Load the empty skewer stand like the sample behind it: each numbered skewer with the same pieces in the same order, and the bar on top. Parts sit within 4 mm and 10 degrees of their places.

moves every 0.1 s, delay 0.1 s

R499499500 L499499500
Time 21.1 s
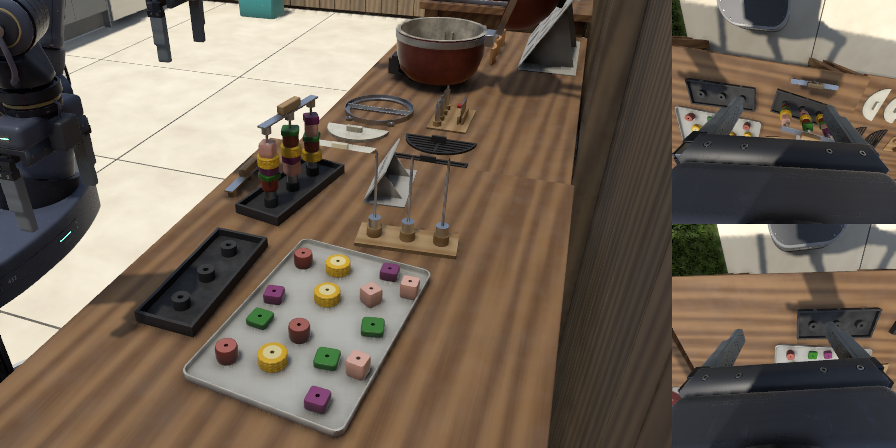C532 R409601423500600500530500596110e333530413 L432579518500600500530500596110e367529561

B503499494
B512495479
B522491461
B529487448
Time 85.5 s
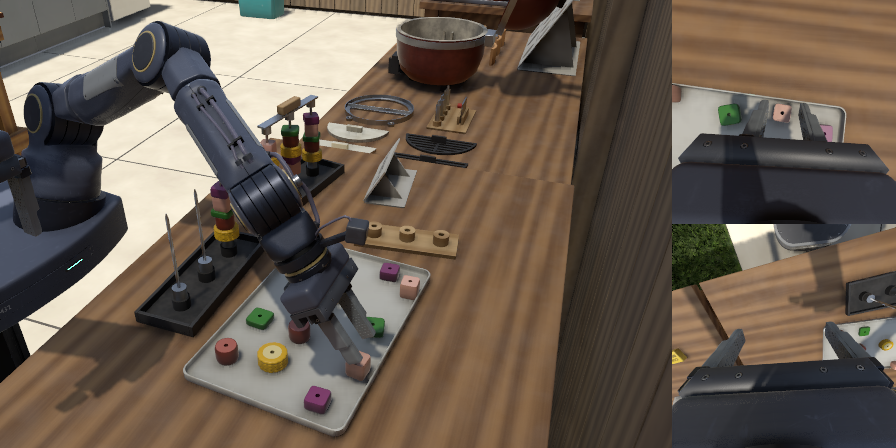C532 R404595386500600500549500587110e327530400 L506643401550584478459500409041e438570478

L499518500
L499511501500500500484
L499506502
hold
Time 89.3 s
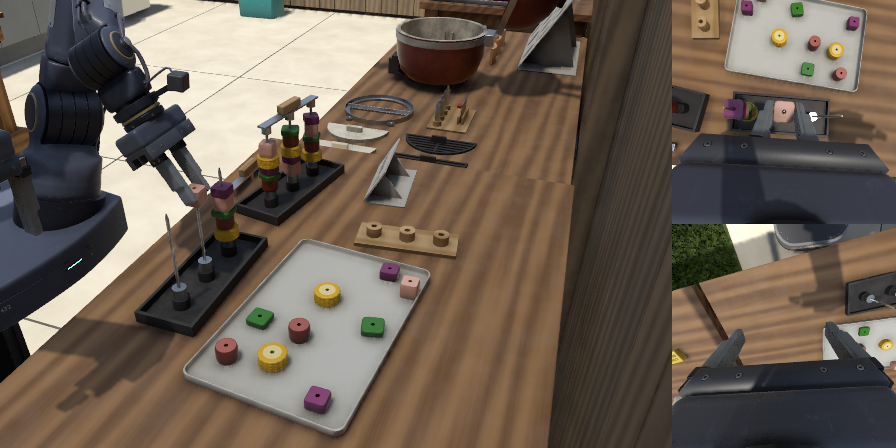C532 R404595386500600500549500587110e327530400 L446617454551584481464500407027e398528531

L499541501
L499541501
L499539500
L499528500
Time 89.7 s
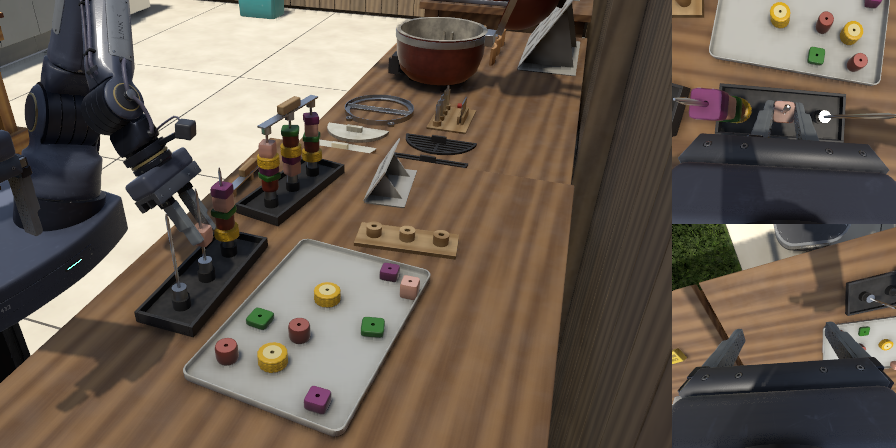C532 R404595386500600500549500587110e327530400 L446635454550584481464500407027e405530521

L499514501
L499504501
L499501501
hold
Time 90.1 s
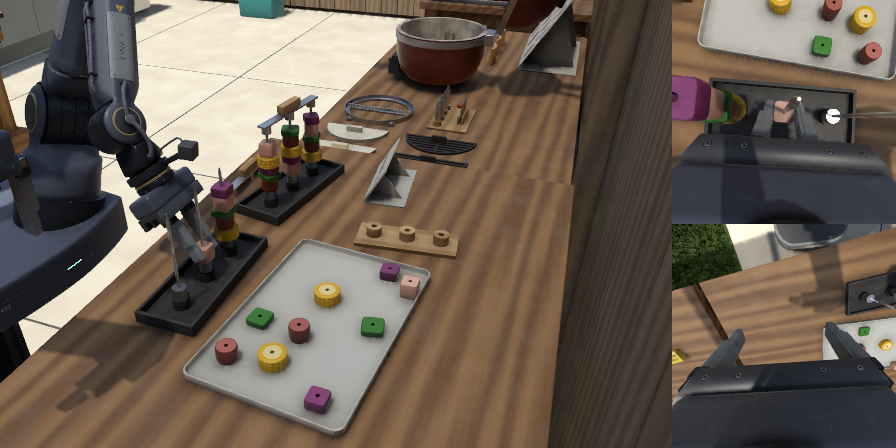C532 R404595386500600500549500587110e327530400 L446641454551584480464500407027e409532514

hold
L499499501500500500512
hold
hold
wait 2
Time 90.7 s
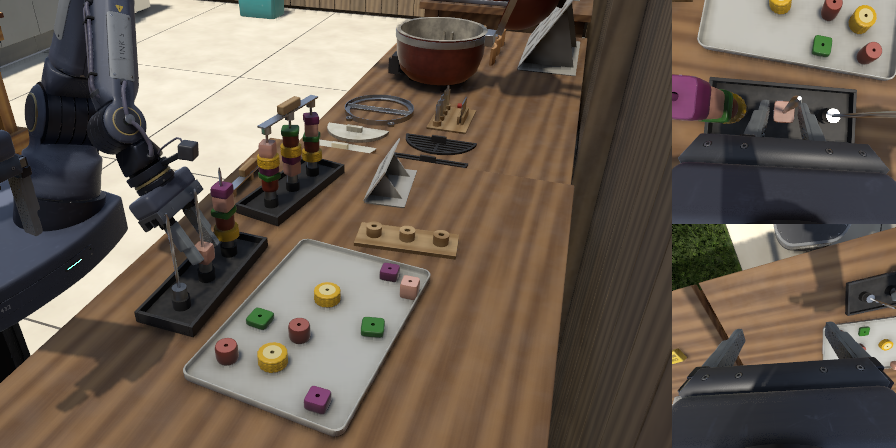C532 R404595386500600500549500587110e327530400 L446641454550584481464500407039e409532514

hold
L500491500
L500475500
L501458499
L503446498
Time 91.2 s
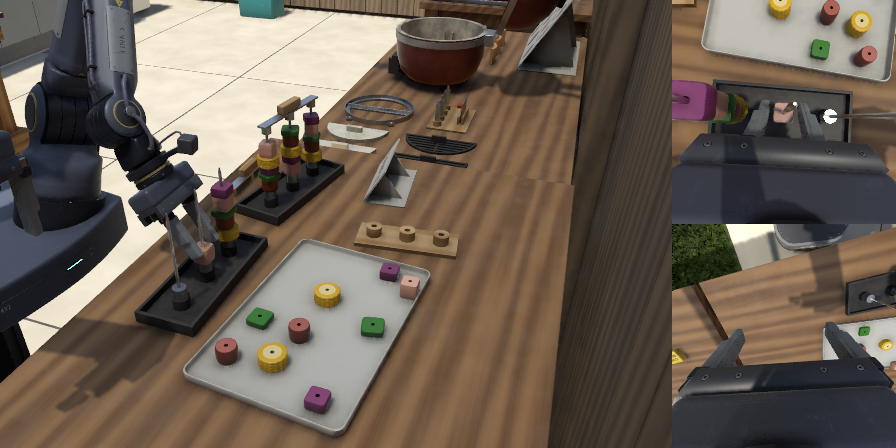C532 R404596386500600500549500587110e327530400 L446639454550584481464500407039e407530518

L508448495
L512464492501500501500
L521484484501500502500
L529505475501500503500
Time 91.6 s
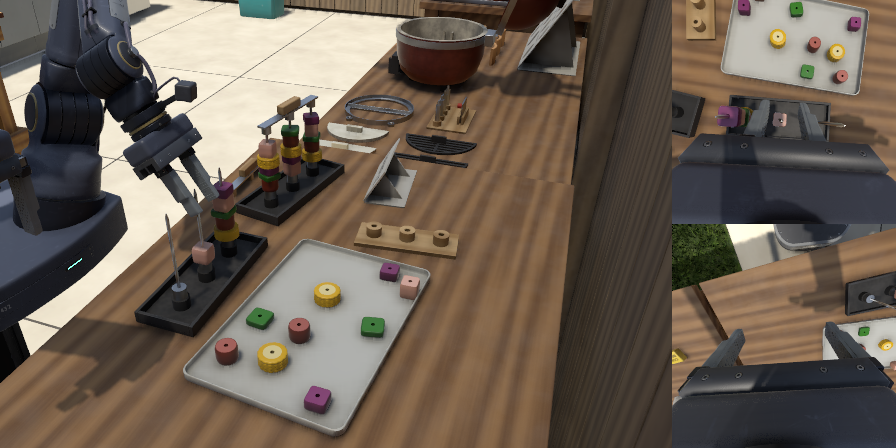C532 R404595387500600500549500587110e327530400 L450617451550584481464500407039e401529528

L532518465501500503500
L529523456502500503500
L519525448502500504505
L506525444501500504500
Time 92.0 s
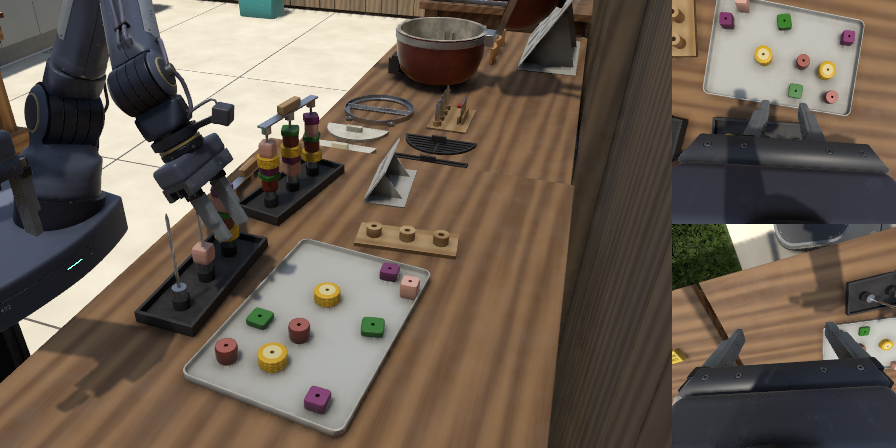C532 R404596386500600500549500587110e327530400 L462622437545587483465500407039e413534512

L496525445501500503500
L489526450501500503500
L488527463
L492526481
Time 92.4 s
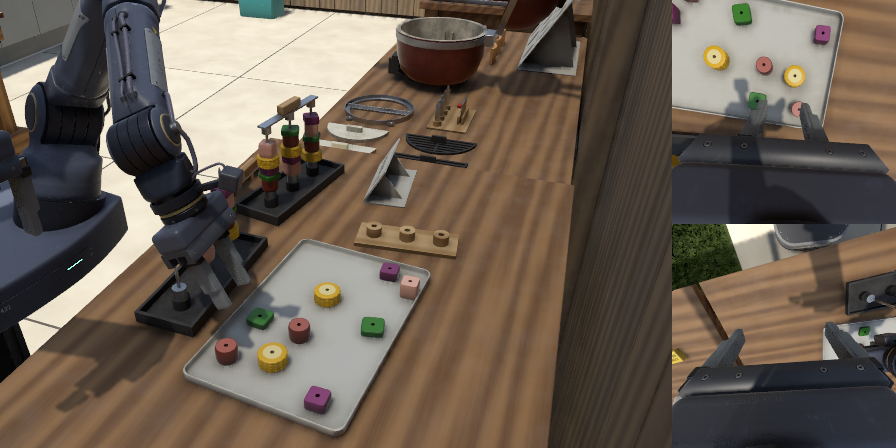C532 R404595386500600500549500587110e327530400 L462634414540590486465501406044e421544490

L497519494499501500500
L499508500
hold
hold
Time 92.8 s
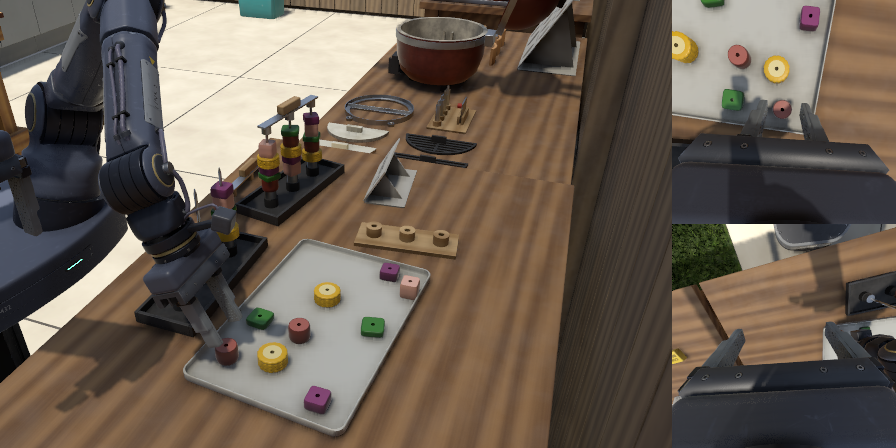C532 R404595386500600500549500587110e327530400 L460642408539591485464500407044e423549483

L499499501
L499506501
L500519501
L500525502
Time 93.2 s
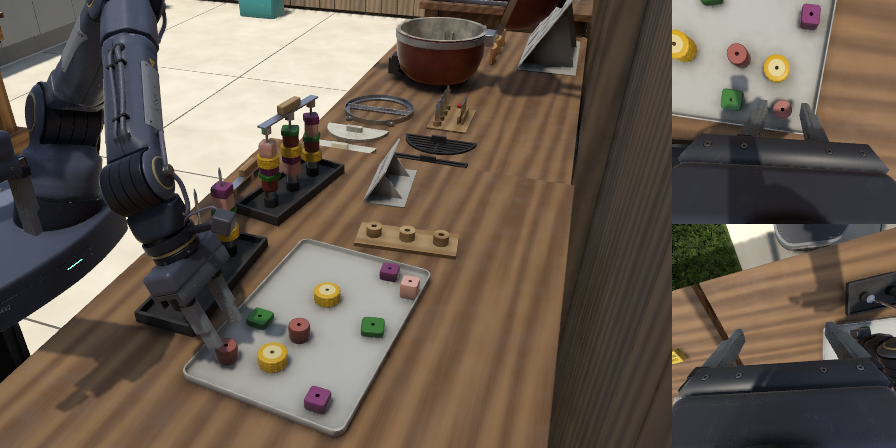C532 R404595386500600500549500587110e327530400 L460644409539591485464500407044e423549483

L500521502
L500513501500500500483
L499506501
hold
